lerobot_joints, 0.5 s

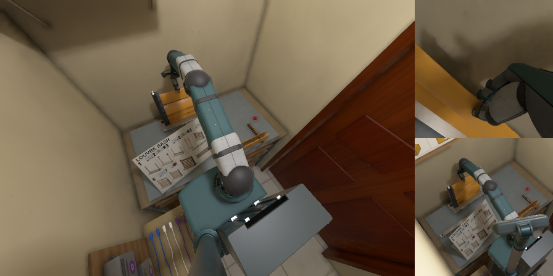R joints 6 61 48 53 -3, 757 -57 1055, -34 0 -94, 94 -5 -34, 1, tips 15 37 124, 24 52 126, 6 53 125. Torso joints 759. Base. Camera -1 140 1695, 45 -25 -86, -49 -87 0
{"j1.pos": 5.7, "j2.pos": 61.3, "j3.pos": 48.2, "j4.pos": 53.1, "j5.pos": -3.4, "grip.pos": 1, "thumb_x.pos": 14.9, "thumb_y.pos": 36.6, "thumb_z.pos": 124.2, "index_x.pos": 23.9, "index_y.pos": 52.4, "index_z.pos": 125.8, "middle_x.pos": 6.2, "middle_y.pos": 53.0, "middle_z.pos": 124.8, "t1.pos": 758.8, "forward.pos": 0.0, "left.pos": 0.0, "turn_left.pos": 0.0}

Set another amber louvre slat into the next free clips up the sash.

{"j1.pos": 5.7, "j2.pos": 61.2, "j3.pos": 53.2, "j4.pos": 48.1, "j5.pos": -3.4, "grip.pos": 0, "thumb_x.pos": 15.5, "thumb_y.pos": 43.8, "thumb_z.pos": 122.0, "index_x.pos": 23.0, "index_y.pos": 48.7, "index_z.pos": 124.5, "middle_x.pos": 5.9, "middle_y.pos": 49.9, "middle_z.pos": 123.1, "t1.pos": 758.8, "forward.pos": -0.1, "left.pos": 0.0, "turn_left.pos": 0.0}
